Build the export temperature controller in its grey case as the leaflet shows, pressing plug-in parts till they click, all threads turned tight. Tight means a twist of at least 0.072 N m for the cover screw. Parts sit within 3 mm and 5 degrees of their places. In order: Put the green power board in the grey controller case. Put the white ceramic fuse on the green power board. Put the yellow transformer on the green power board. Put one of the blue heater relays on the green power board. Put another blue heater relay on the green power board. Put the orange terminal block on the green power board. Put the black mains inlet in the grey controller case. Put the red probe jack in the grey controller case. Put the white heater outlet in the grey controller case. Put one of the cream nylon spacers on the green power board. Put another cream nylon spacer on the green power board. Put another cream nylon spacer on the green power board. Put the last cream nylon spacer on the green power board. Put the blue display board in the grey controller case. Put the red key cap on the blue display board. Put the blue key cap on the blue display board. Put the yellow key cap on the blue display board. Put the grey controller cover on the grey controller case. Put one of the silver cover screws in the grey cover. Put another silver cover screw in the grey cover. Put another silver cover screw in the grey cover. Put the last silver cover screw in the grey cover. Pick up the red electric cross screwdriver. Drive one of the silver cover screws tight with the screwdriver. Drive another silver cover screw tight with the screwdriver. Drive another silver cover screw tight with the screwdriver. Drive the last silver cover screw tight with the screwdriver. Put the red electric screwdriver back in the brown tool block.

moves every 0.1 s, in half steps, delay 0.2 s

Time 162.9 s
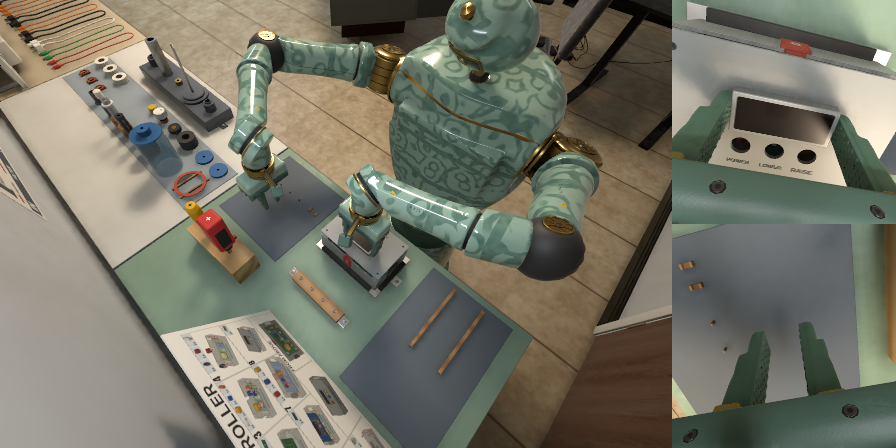C560 R461664362500600500430500429025e461607434 L518668333499600499429500570079e579599296

L502508501
L500510500
L500510500
L502508501
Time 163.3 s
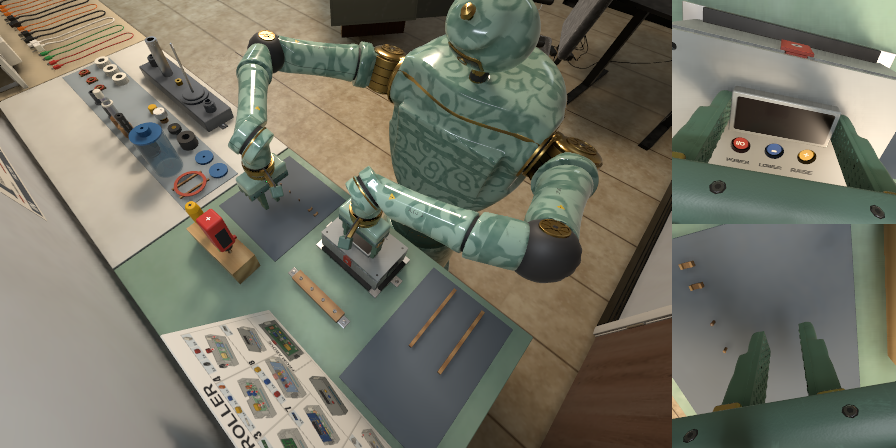C560 R461664362500600500430500429025e461607434 L518670333499600499429500570079e578600296

L502510501
L502510501
L500510500
L500516500
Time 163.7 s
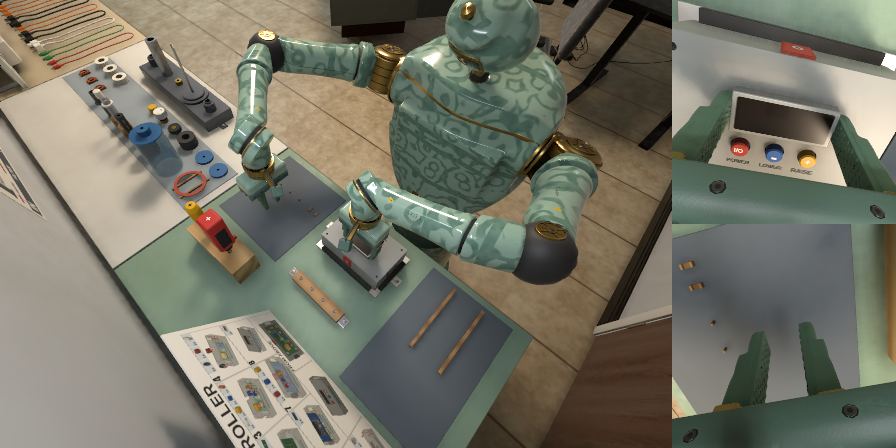C560 R461663362500600500430500429025e461607434 L518672333499600499429500570079e578602296

L500498500
hold
hold
hold
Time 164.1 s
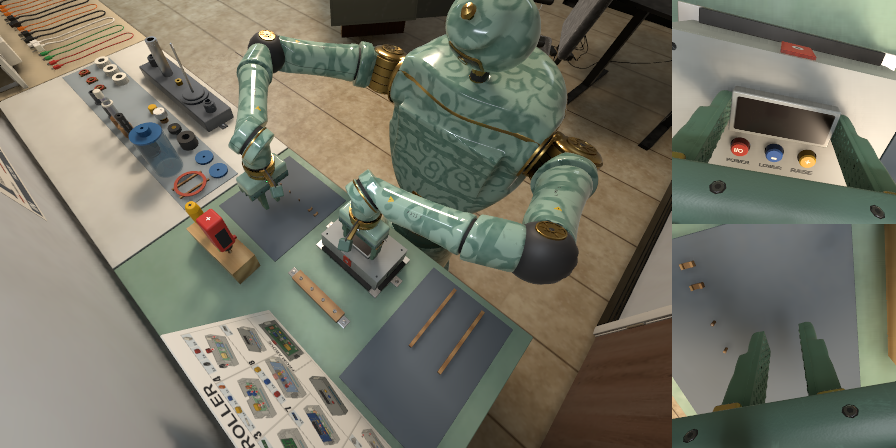C560 R461664362500600500430500429025e461607434 L518672333499600499429500571079e578602296

hold
hold
L502500501500500500511
hold
hold
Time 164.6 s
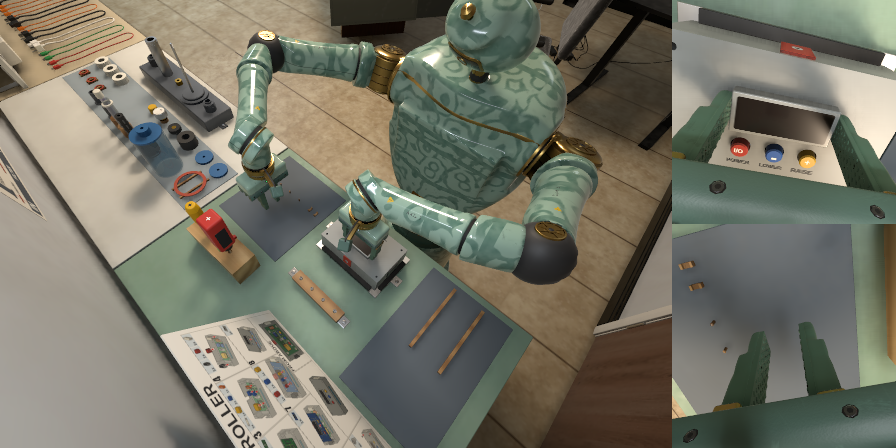C560 R461663362500600500430500429025e461607434 L518672333499600499429500571079e578602296

hold
L500492500
L500470500
L509450497
L535440480
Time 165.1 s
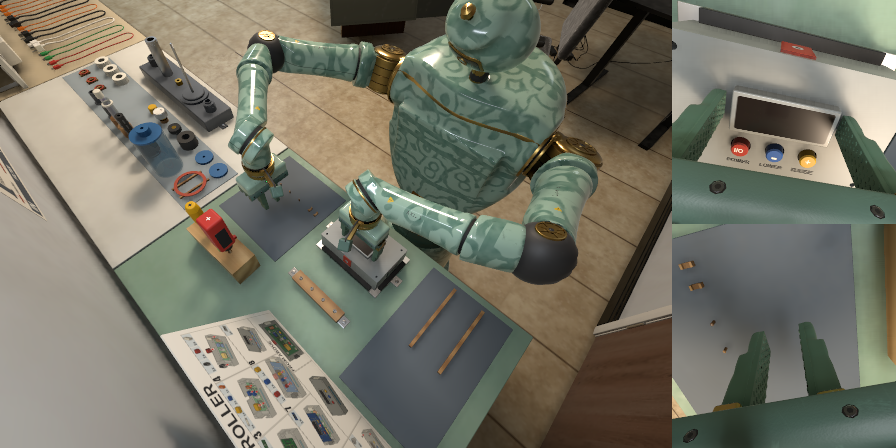C560 R461664362500600500430500429025e461607434 L518672333499600499429500570090e578602296

R503498495 L565446461
R513500473 L589468447
R526502447 L605492438
R538502422 L610502434499500497500
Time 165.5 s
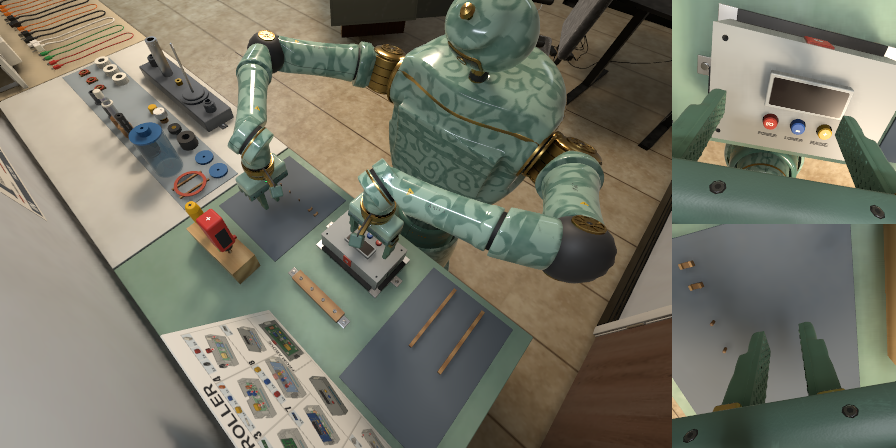C560 R461664362500600500430500429025e461607433 L523662330499600499429500570090e587594292

R545502405 L611504435
R549502395 L611502435
R550504394 L611502435
R550512396497500501500 L611502435
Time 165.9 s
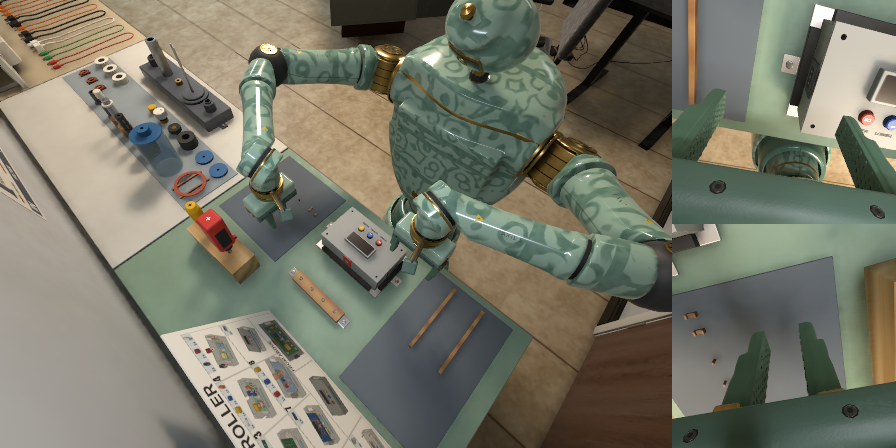C560 R468664345500600501430501429025e465607417 L549660315499600499429500570090e614595283

R544522406 L608504436
R530544434 L607504437
R517564463 L601504440
R506566484 L579502454
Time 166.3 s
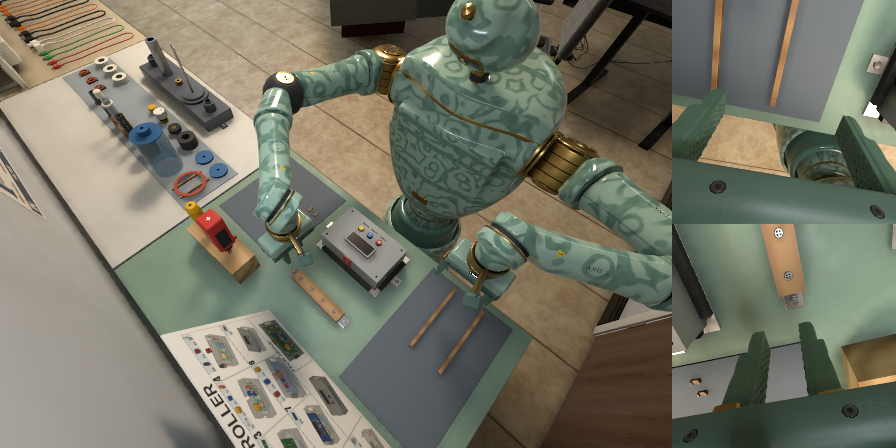C560 R479667323501600501430501429025e476610394 L573660300499600499429500570090e643603282

R499554497 L553500471499498497500
R499530502 L526500486
L508500496499500497500
hold
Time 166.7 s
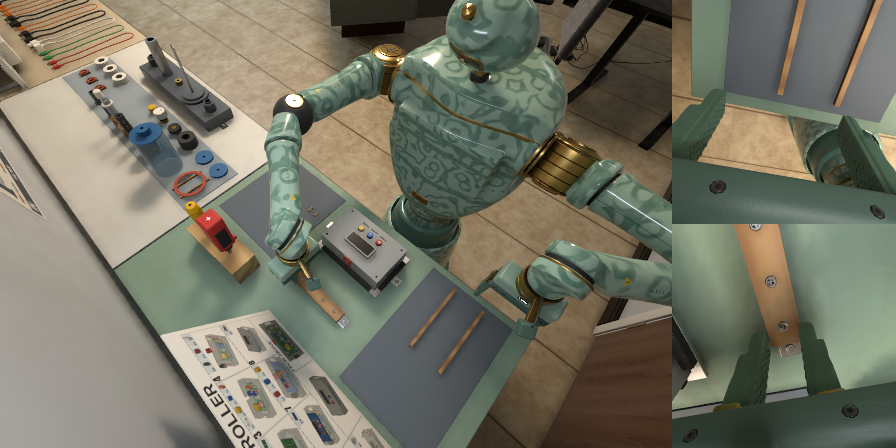C560 R481680317501600500430501429025e479618389 L590661290499600499429500570090e662612288

hold
hold
R499500502
R501510503
R502518501
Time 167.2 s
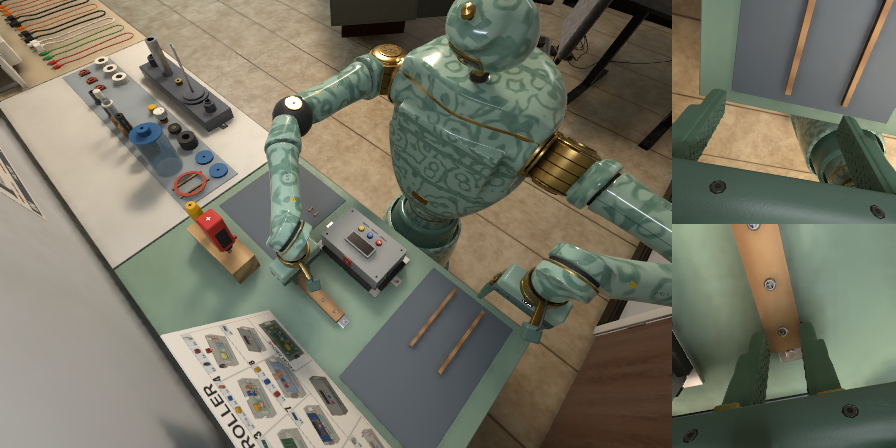C560 R481682317500600500430500429025e479619389 L591661289500600499429501570090e663612288

R502514501
hold
hold
R499500502500500500475
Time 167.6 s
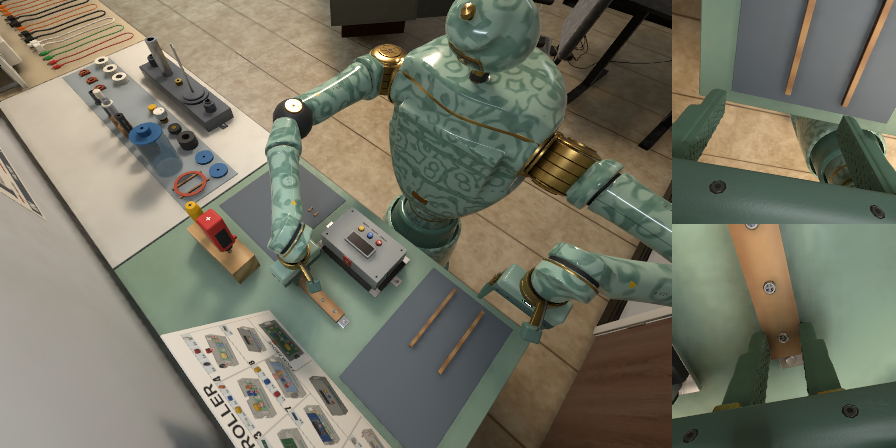C560 R481684317500600500430500429025e479620389 L591661289500600499429501570090e663612288

hold
hold
hold
hold
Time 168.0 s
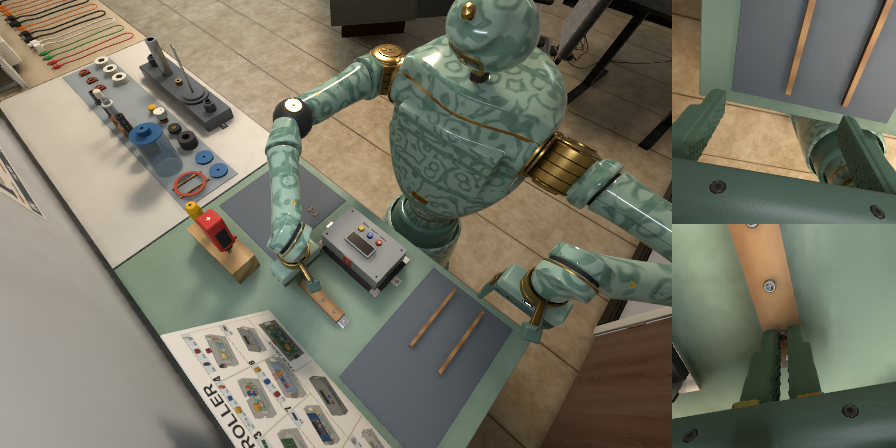C560 R481684318501600500430500429008e479620389 L591661289500600499429501570090e663612288

hold
R502462501
R504422505
R520404531
R539414560
R555448590
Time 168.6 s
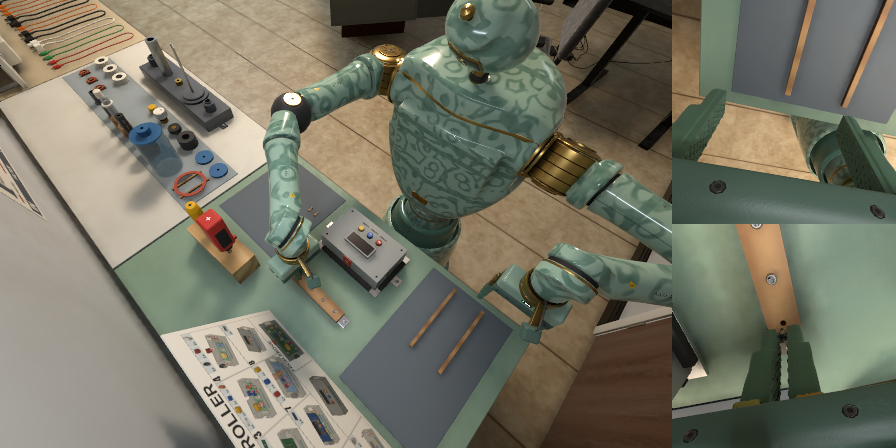C560 R481676318500600499430500429007e478615390 L591661289500600499429501570090e663612288

R565484604
R556512588e466510557
R539526560e480524530
R520522531e490514515
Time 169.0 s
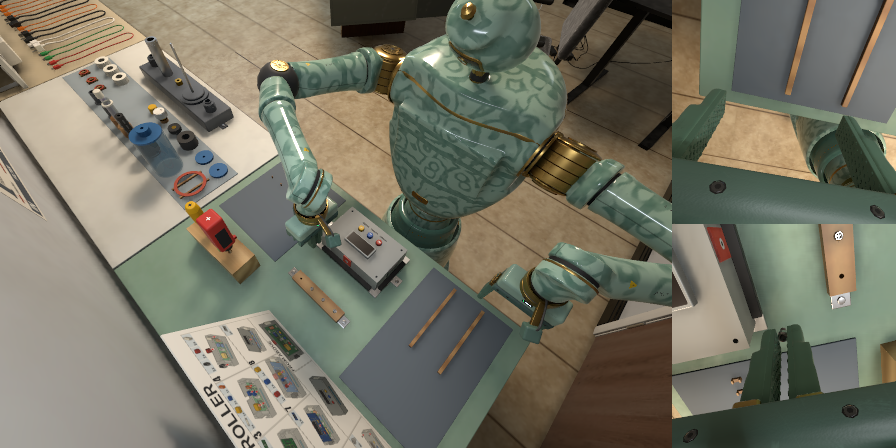C560 R490664333499600498430498429007e470607405 L591661289500600499429501570090e663612288

R508512510e497504505
Re499502502
hold
hold
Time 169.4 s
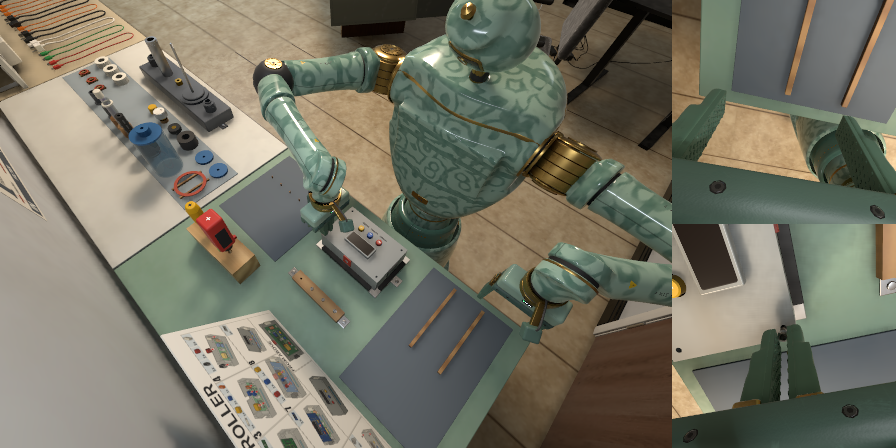C560 R497668343500600499430499429007e467609409 L591661289500600499429501570090e663612288

hold
R499500502
hold
R499502502501500498500
R500506500
R500510500
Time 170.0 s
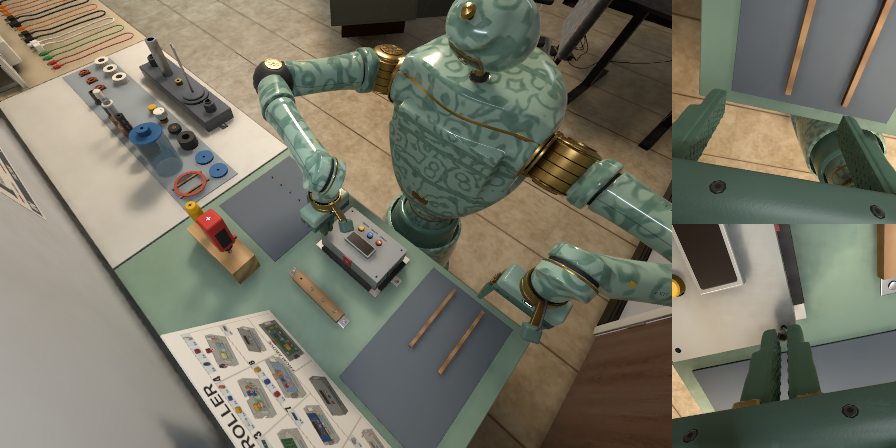C560 R497668344500600500430500429007e467610409 L591661289500600499429501570090e663612288

R500512500
R501510503
R499510502
hold
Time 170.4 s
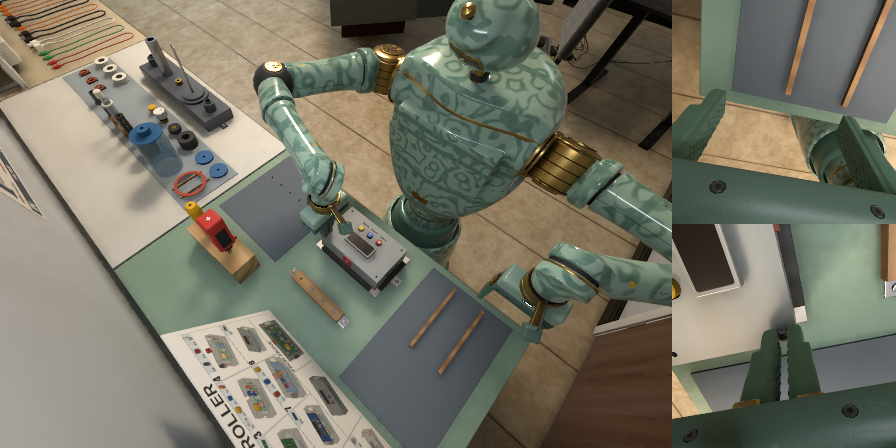C560 R497670343501600500430501429007e467611409 L591661289500600499429501570090e663612288

R499500502
hold
hold
hold
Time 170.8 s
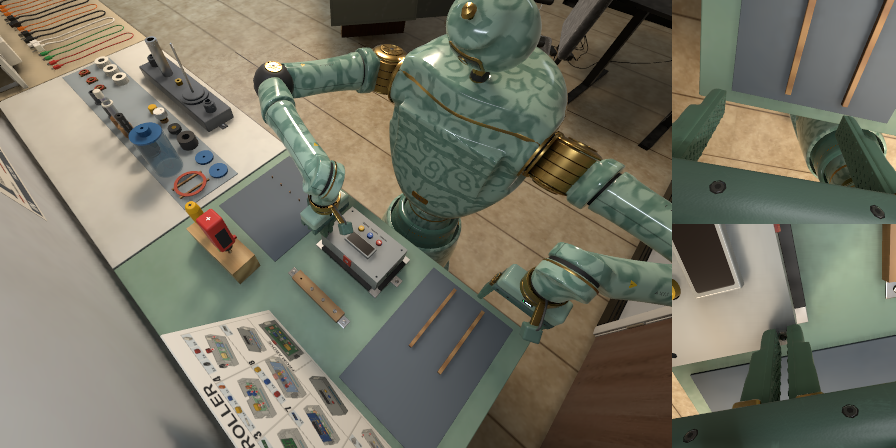C560 R497671344501600500430500429007e467611409 L591661289500600499429501570090e663612288

hold
hold
R497500501500502500512
hold
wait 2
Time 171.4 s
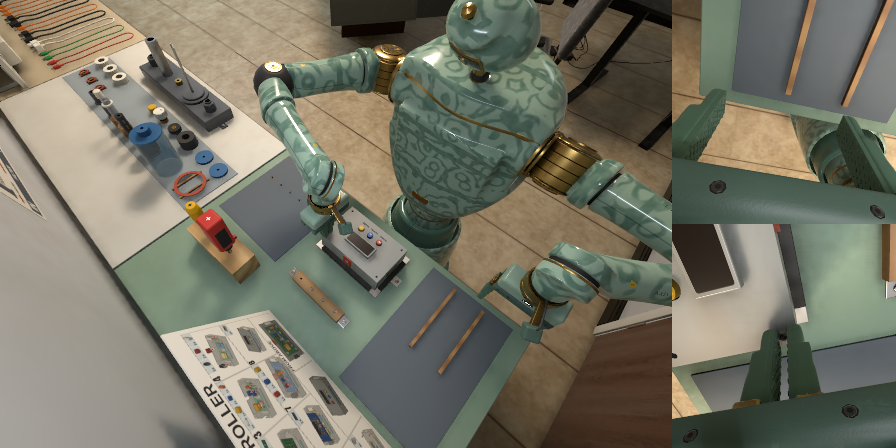C560 R497671343501600500429500429019e467611409 L591661289500600499429501570090e663612288

R502486501
R502462501
R498448492500488500500
R493446474499462502500
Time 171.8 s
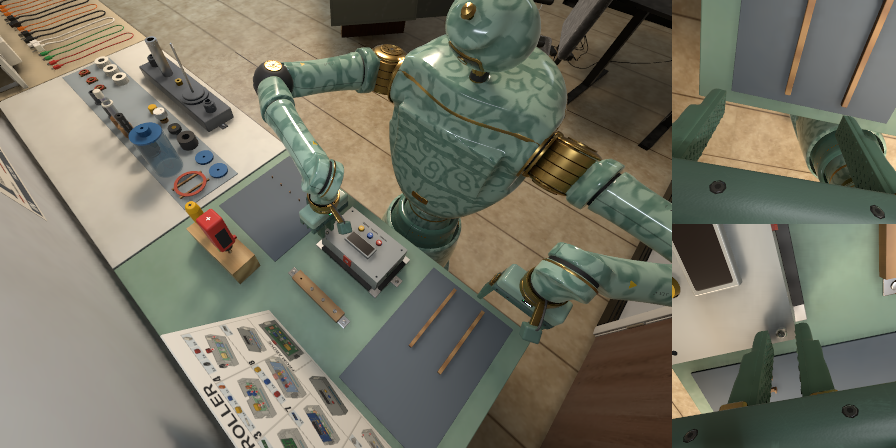C560 R497669344501600500429501429019e467611409 L591661289500600499429501570090e663612288

R490460457499440502500
R486488445500428500500
R485508444500424500505
R483514443499420502500
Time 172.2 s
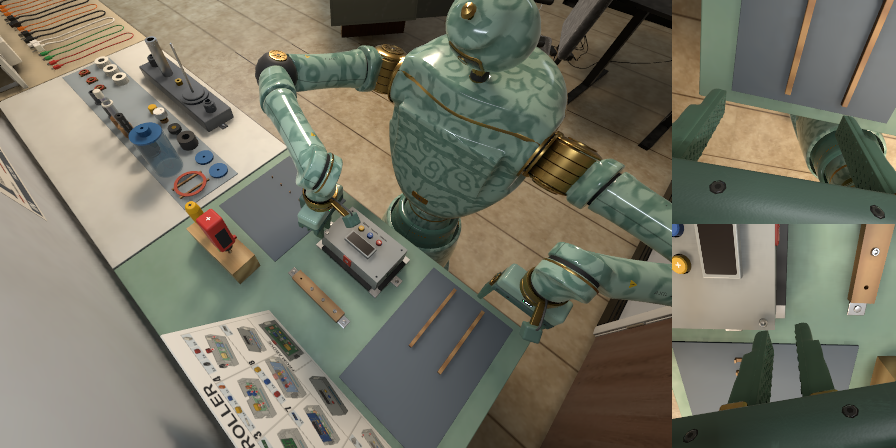C560 R495659337500600500456500410019e470603406 L591661289500600499429501570090e663612288

R484514441499420502500
R486514442497420501500
R484518441497420501500
R485528444499424502500
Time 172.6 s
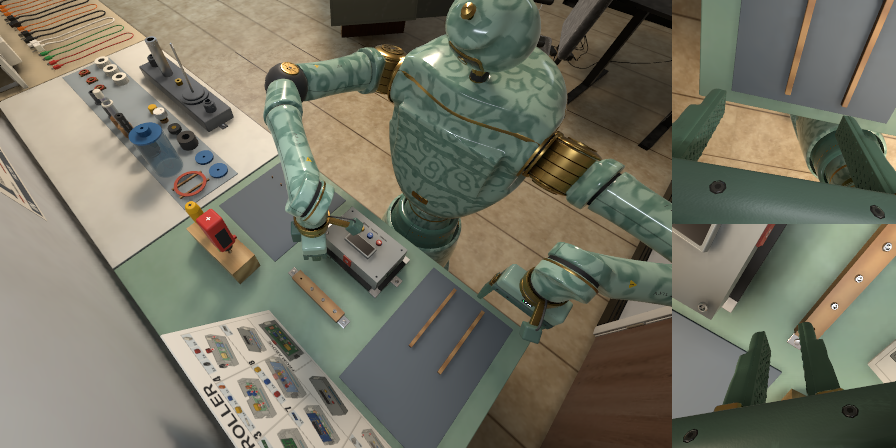C560 R492662323501600500516500401024e477603395 L591661289500600499429501570090e663612288

R487540451499432502500
R490558464499450502500
R493566481497472501500
R497564493497488501500
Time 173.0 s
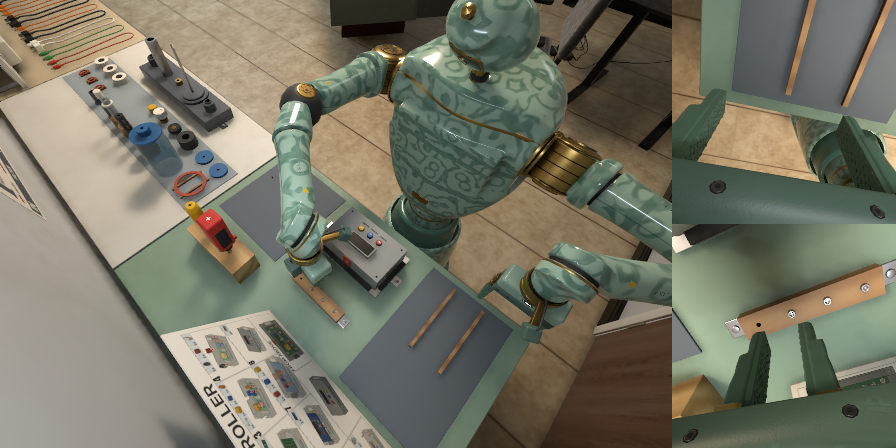C560 R488669312501600500564499423024e485608385 L591661289500600499429501570090e663612288

R501548498
R502522501
hold
R500500500
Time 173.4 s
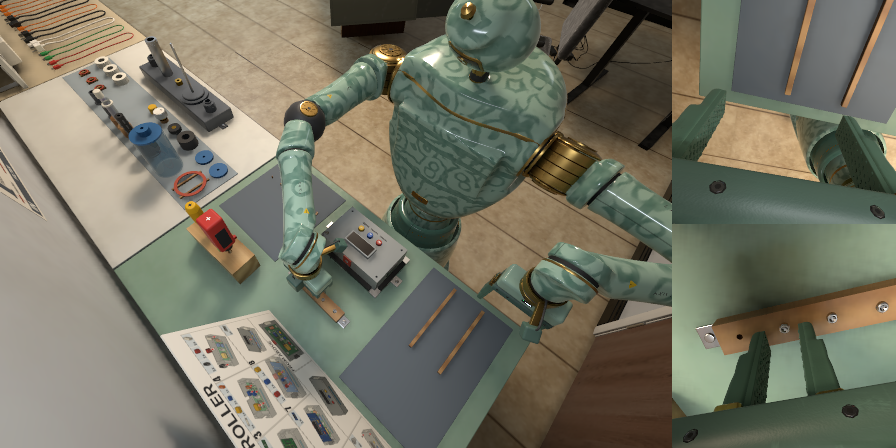C560 R488681310501600499571499429024e486616382 L591661289500600499429501570090e663612288

R500500500
hold
R502504501
R502514501503500499500
R502518501
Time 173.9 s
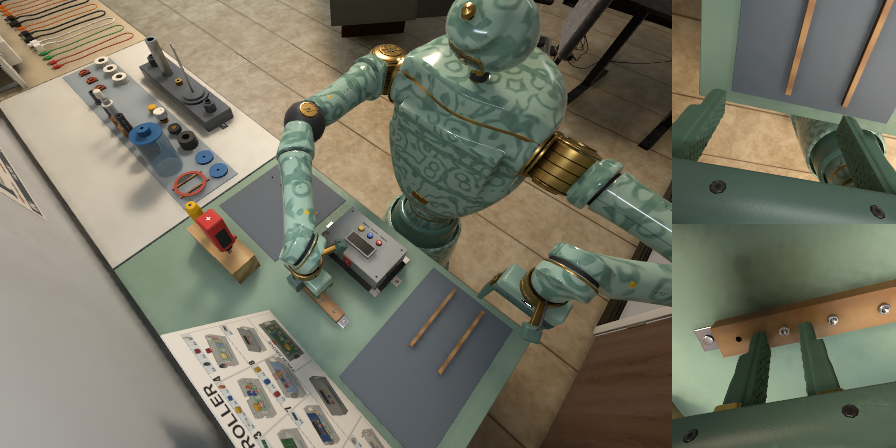C560 R488682310501600499571499429024e486616382 L591661289500600499429501570090e663612288

hold
R502502501
R502502501500500500476
hold
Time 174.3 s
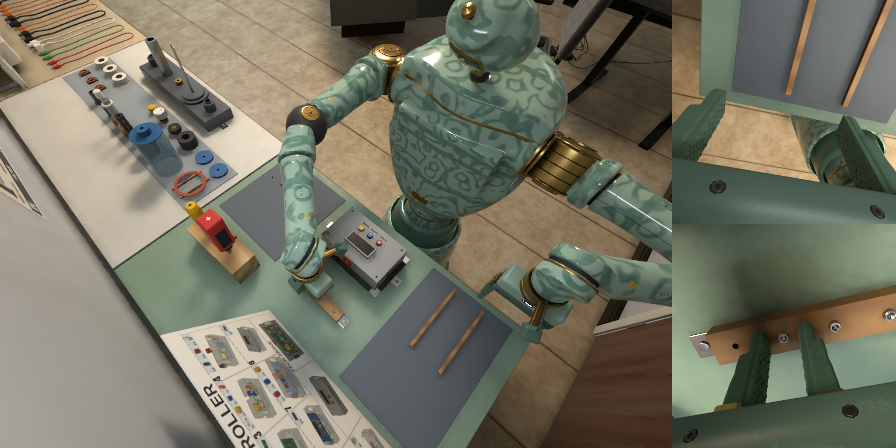C560 R488684310501600500571499429024e487618381 L591661289500600499429501570090e663612288

hold
hold
hold
hold
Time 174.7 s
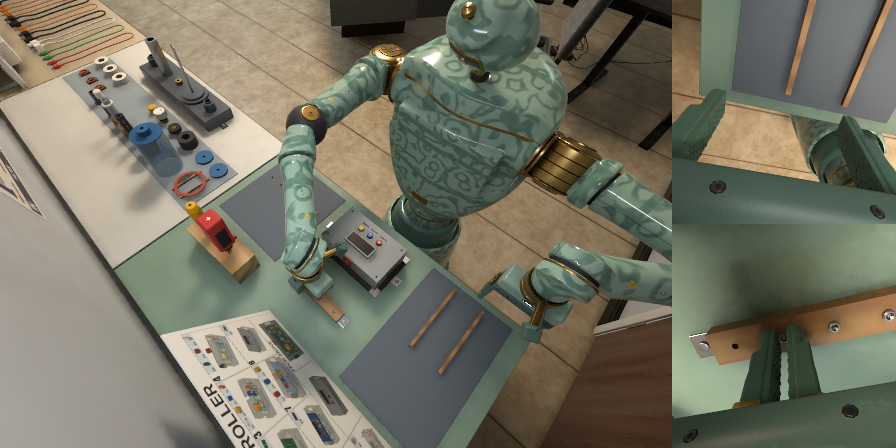C560 R488684310501600500571499429008e487618381 L591661289500600499429501570090e663612288

R499462502
R503422507
R516406530
R530414559
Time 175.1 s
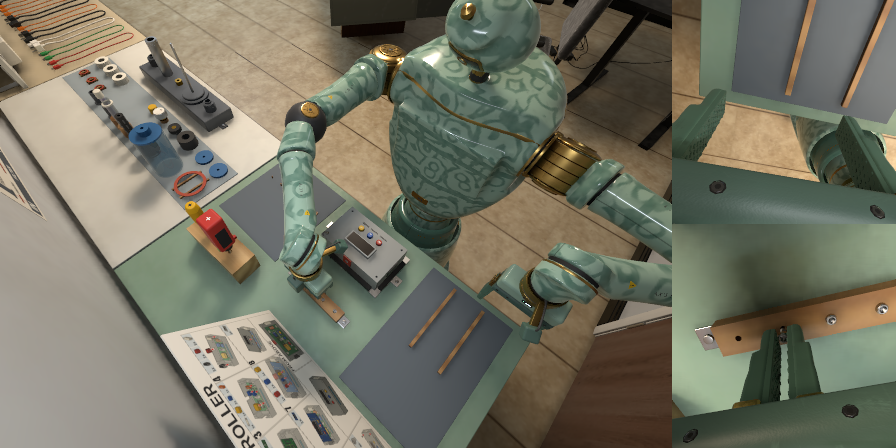C560 R488679310501600500571499429008e487616381 L591661289500600499429501570090e663612288

R543448587
R554482609e443478577
R561498618e448496574
R560500618e460494567
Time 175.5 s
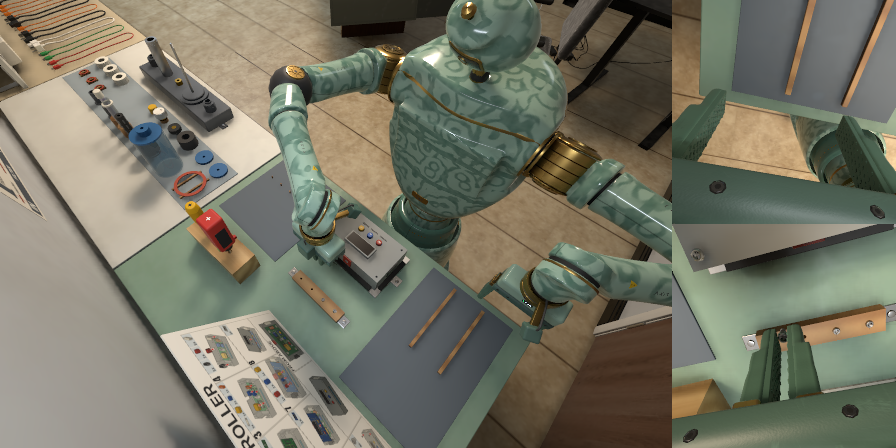C560 R496664325500600499571499430008e479603392 L591661289500600499429501570090e663612288

R562500616e466494564
R558500611
R545514588
R530528559
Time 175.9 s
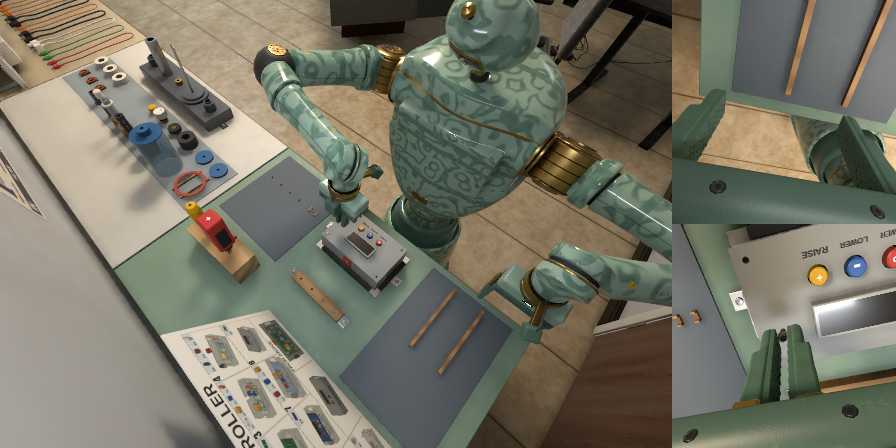C560 R509664350499600499571500430008e470602408 L591661289500600499429501570090e663612288

R515522527
R504510508
R502502501500498500500
hold
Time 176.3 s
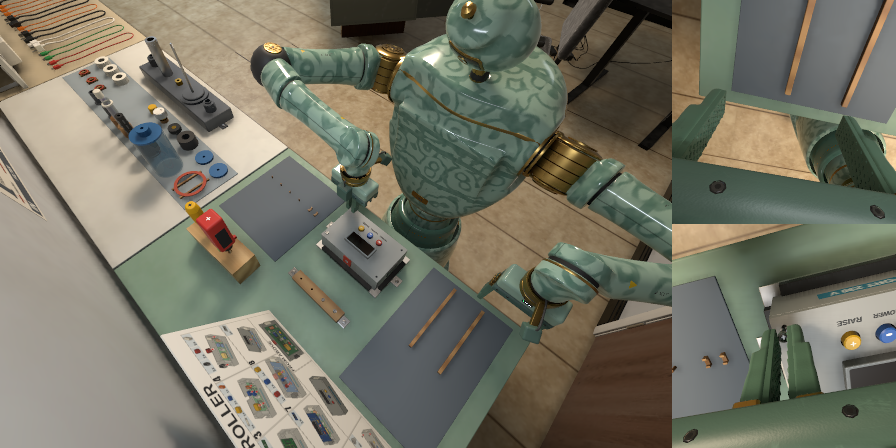C560 R514668361500600500571500429008e467603414 L591661289500600499429501570090e663612288

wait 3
R500500500500502500500
R500504500
R500508500
R500510500
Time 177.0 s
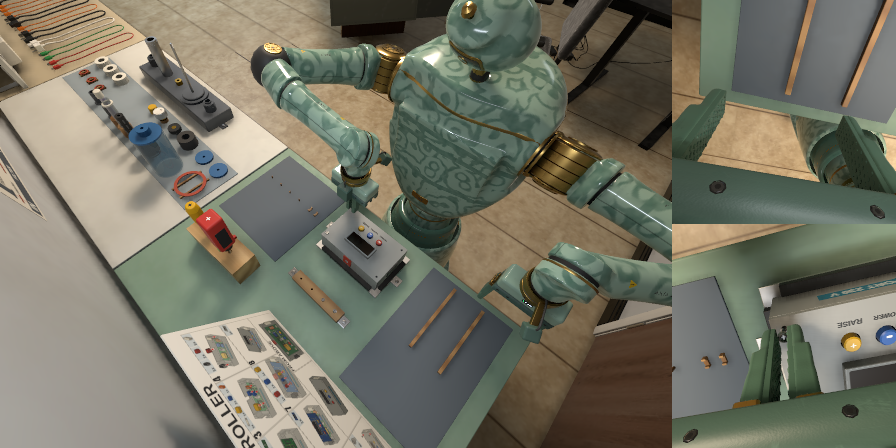C560 R514669360500600500571500430008e467604414 L591661289500600499429501570090e663612288

R502510501
R502510501
R500510500
R500500500
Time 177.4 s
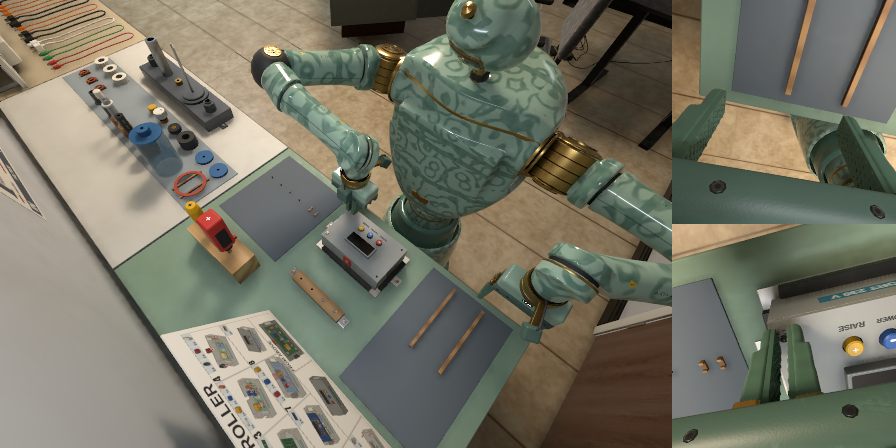C560 R514671360500600500571500429008e467605413 L591661289500600499429501570090e663612288

hold
hold
hold
hold
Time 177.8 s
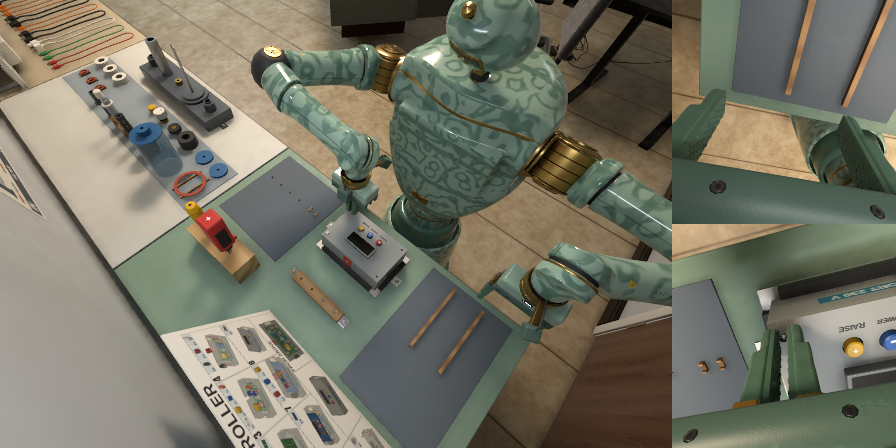C560 R514671360500600500571500429007e467605413 L591661289500600499429501570090e663612288

hold
R500500500500500500511
hold
R499500502
hold
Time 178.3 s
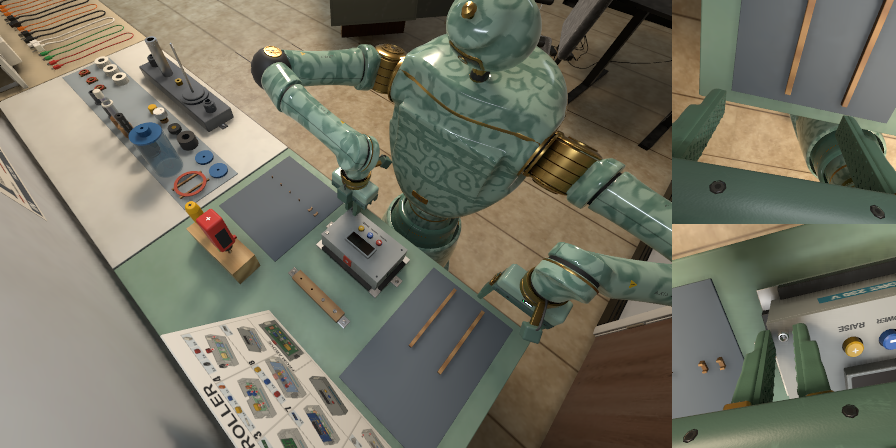C560 R514671360500600500571500429018e467605413 L591661289500600499429501570090e663612288

R502488501
R502464501
R495446487
R485444458
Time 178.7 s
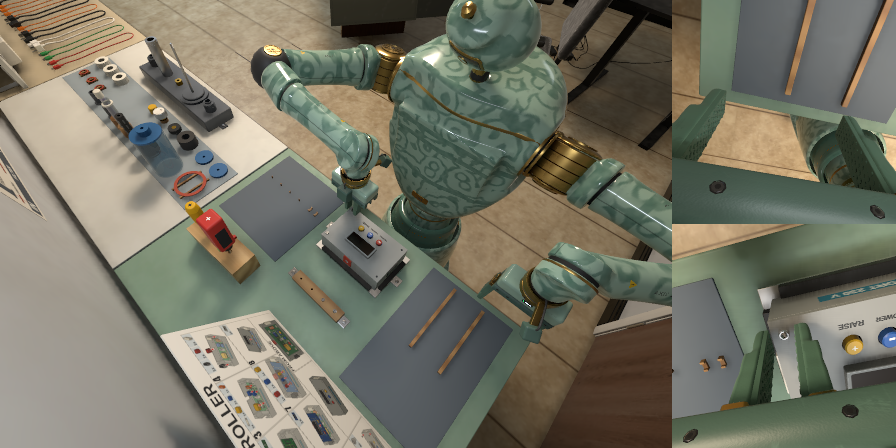C560 R514669360500600500571500429018e467604413 L591661289500600499429501570090e663612288

R478460429
R470490408
R467510396498500499506
R463516393
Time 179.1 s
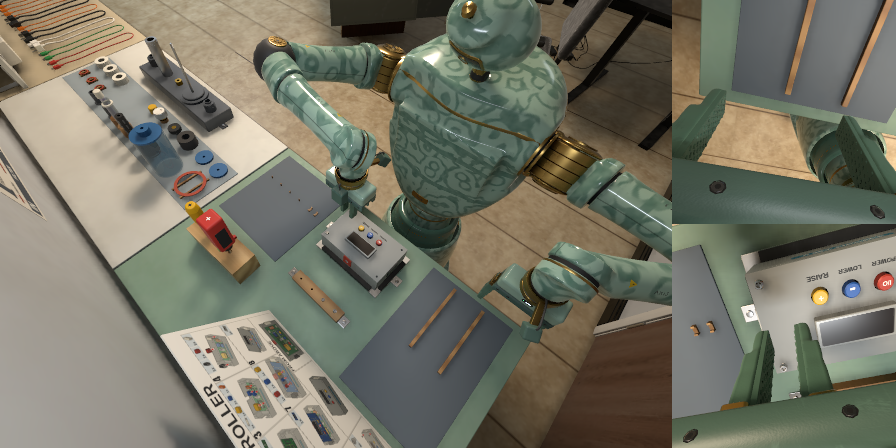C560 R511659349500600500571500430018e470598410 L591661289500600499429501570090e663612288

R463516393
R463516393
R465520394
R467526398
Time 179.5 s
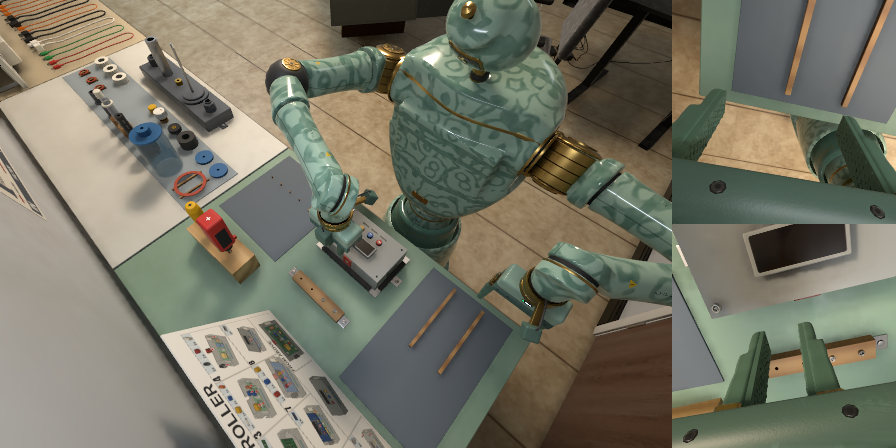C560 R503662328502600501571499430024e478601395 L591661289500600499429501570090e663612288

R472540416
R482558447
R490568472498500503500
R495566489
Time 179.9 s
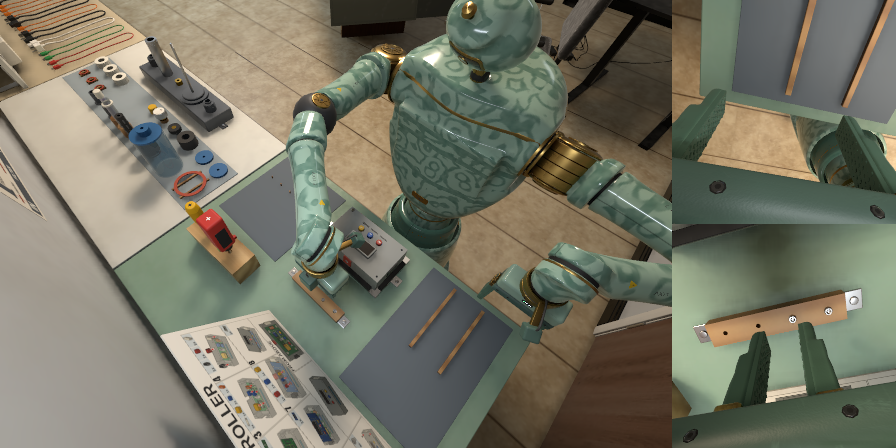C560 R496668307503600501571499429024e492609378 L591661289500600499429501570090e663612288

R498548499
R499524502
hold
R502500501
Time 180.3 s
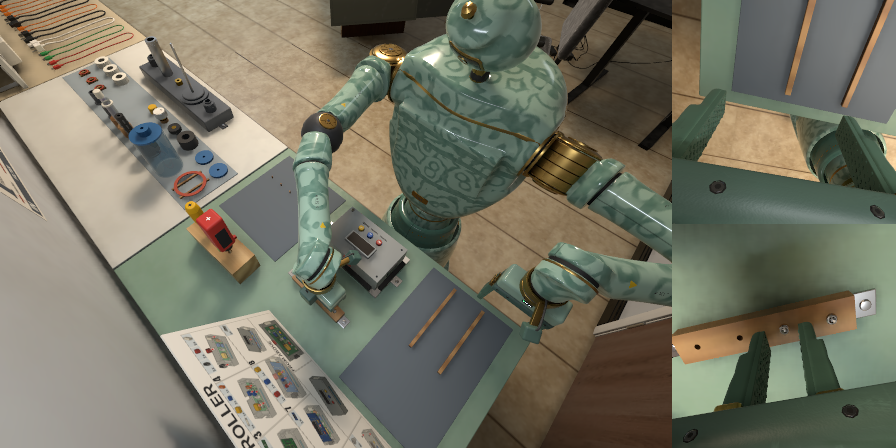C560 R495681303502600501571499429024e496618375 L591661289500600499429501570090e663612288

hold
R502504501
R502514501
R502518501499498502500
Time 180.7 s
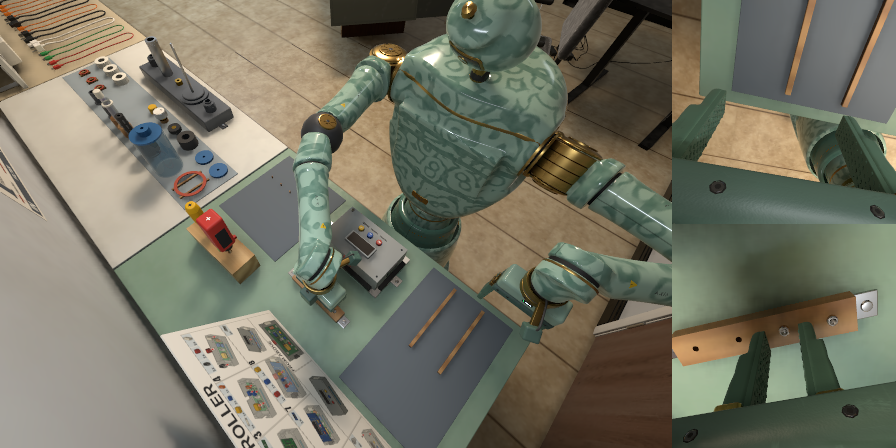C560 R495682303501600500571499429024e496618375 L591661289500600499429501570090e663612288

hold
hold
hold
R500502500500500500475
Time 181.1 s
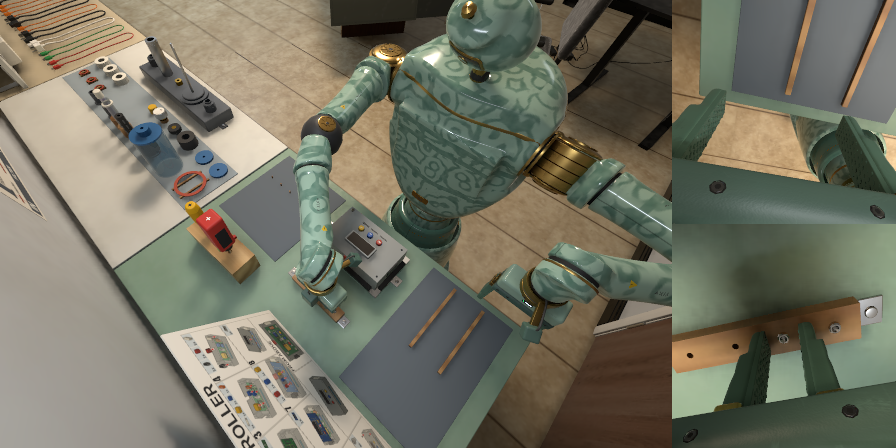C560 R495684303500600500571499430024e496619375 L591661289500600499429501570090e663612288

hold
hold
R502502501
hold
hold
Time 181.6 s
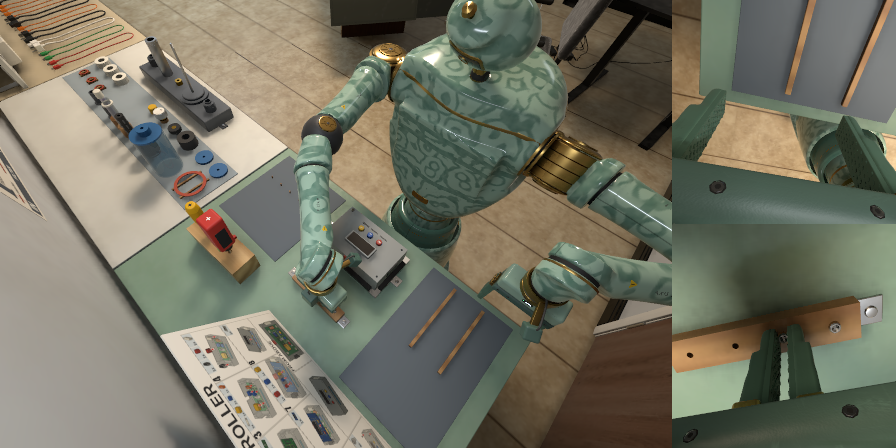C560 R495684303500600500571499430008e496619375 L591661289500600499429501570090e663612288

R502460501
R505420503
R528406516
R555416532
R583448549501502498500
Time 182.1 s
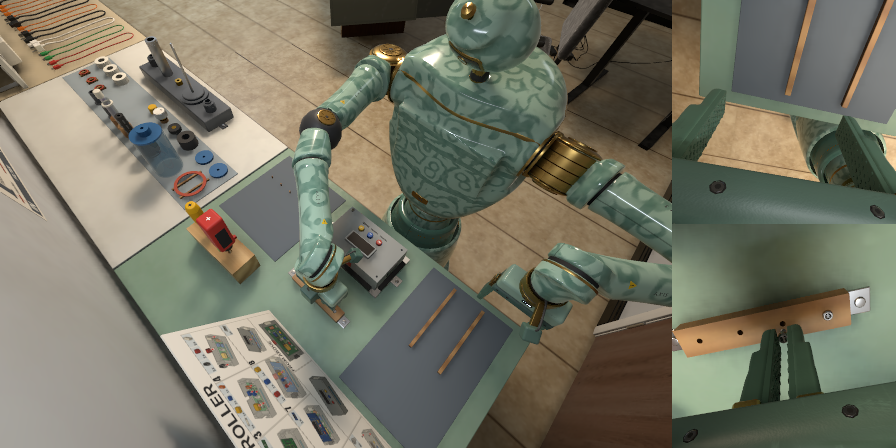C560 R495679303500600499571499430008e495614375 L591661289500600499429501570090e663612288

R604482560
R612498566e482492517
R614498567
R615500565
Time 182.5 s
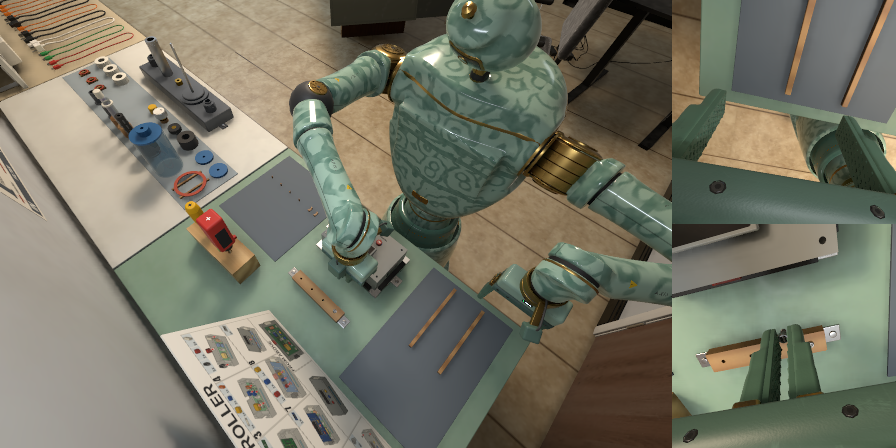C560 R513664313500600499571499430008e490603381 L591661289500600499429501570090e663612288

R610502562
R585514550
R555526532
R529522515
